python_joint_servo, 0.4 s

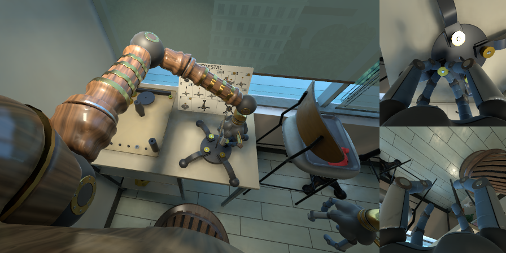R joints 107 89 -128 135 60 -65 -55, 304 -500 933, 0 0 -100, 0 100 0, 80, tips 0 -50 179, 50 0 179, 0 50 179, -50 0 179. L joints 13 86 -117 99 85 -68 61, 556 -41 925, -7 8 -99, -90 42 10, 21, tips 0 21 178, 20 0 178, 0 -20 177, -20 0 178. Torso joints 469. Base. Camera 102 18 1700, 52 17 -84, 31 -95 0
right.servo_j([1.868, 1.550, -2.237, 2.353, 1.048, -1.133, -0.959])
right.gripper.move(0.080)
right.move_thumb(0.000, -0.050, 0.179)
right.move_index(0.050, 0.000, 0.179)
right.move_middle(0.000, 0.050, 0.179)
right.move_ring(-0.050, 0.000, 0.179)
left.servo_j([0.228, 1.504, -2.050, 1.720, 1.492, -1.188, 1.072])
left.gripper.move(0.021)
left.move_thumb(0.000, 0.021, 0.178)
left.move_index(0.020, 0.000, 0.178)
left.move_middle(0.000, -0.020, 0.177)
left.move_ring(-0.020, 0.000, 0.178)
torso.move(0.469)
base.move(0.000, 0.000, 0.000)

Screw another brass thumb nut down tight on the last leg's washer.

right.gripper.move(0.079)
left.servo_j([0.228, 1.505, -2.049, 1.720, 1.492, -1.190, 1.066])
left.gripper.move(0.026)
left.move_thumb(0.000, 0.024, 0.178)
left.move_index(0.023, 0.000, 0.178)
left.move_middle(0.000, -0.022, 0.177)
left.move_ring(-0.023, 0.000, 0.178)
